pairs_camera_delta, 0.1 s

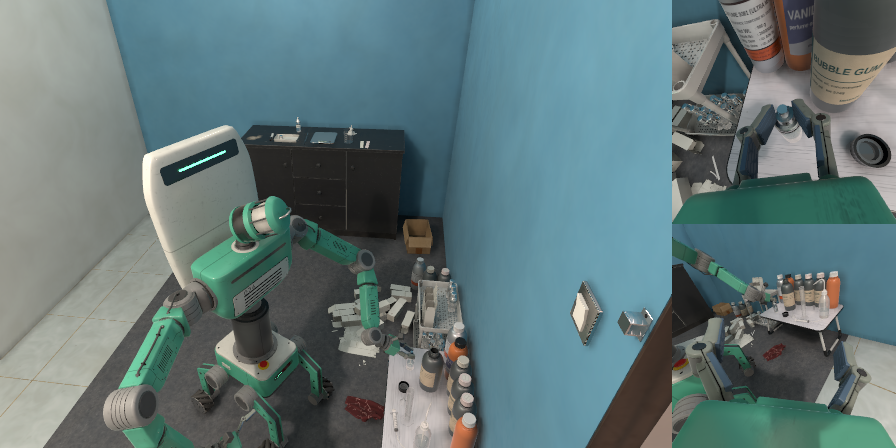R -241 684 1358, 85 -22 47, 46 76 -46, 116. L 340 585 1864, 85 43 30, 3 53 -85, 22. Base. Camera 1843, -1 -85 -53

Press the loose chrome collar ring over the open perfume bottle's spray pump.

R: position x=+0 y=+0 z=+0 rotation rx=-0.1 ry=+0.0 rz=+0.0 | L: position x=+1 y=-4 z=-3 rotation rx=+0.1 ry=+0.1 rz=+0.0 grip=-10 | base forward=+0 left=+0 turn_left=+0.0
